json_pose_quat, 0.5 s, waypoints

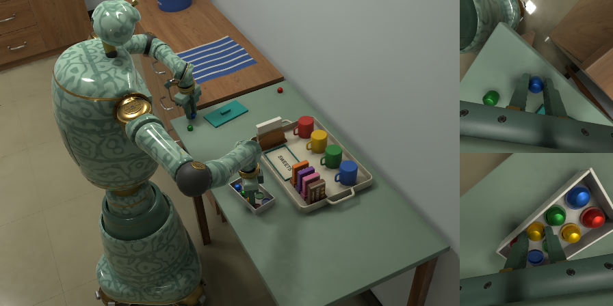R 357 -402 821, 0 0 -100, 33 94 0, 27. L 346 140 816, 0 0 -100, 88 48 0, 23. Base. Camera -79 -1497 2110, 24 70 -67, 91 -41 -10
{"right": {"position": [0.357, -0.402, 0.821], "rotation": [0.002, 0.166, 0.986, 0.000], "gripper": 0.027}, "left": {"position": [0.346, 0.140, 0.816], "rotation": [0.000, -0.508, -0.861, 0.003], "gripper": 0.023}, "base": [0.000, 0.000, 0.000]}

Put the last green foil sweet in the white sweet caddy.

{"right": {"position": [0.356, -0.377, 0.855], "rotation": [0.003, 0.172, 0.985, 0.000]}, "left": {"position": [0.386, 0.100, 0.869], "rotation": [0.000, -0.407, -0.913, 0.003], "gripper": 0.022}}
